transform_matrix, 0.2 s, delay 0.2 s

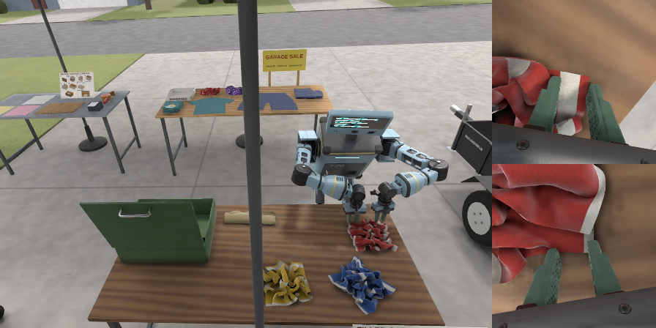R 486 -28 24, 0 0 -100, 6 -100 0, 29. L 471 129 24, 0 1 -100, -23 97 1, 29. Base. Camera 1730 -520 1265, -83 -6 -56, -4 100 -5
right matrix: 0.998 0.061 -0.002 0.486 0.061 -0.998 0.001 -0.028 -0.002 -0.001 -1.000 0.024; gripper: 0.029
left matrix: -0.974 -0.226 0.002 0.471 -0.226 0.974 0.012 0.129 -0.005 0.011 -1.000 0.024; gripper: 0.029
base: 0.000 0.000 0.000

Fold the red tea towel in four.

right matrix: 0.998 0.062 -0.001 0.487 0.062 -0.998 0.002 -0.027 -0.001 -0.002 -1.000 0.018
left matrix: -0.974 -0.225 0.003 0.471 -0.225 0.974 0.011 0.128 -0.006 0.010 -1.000 0.019
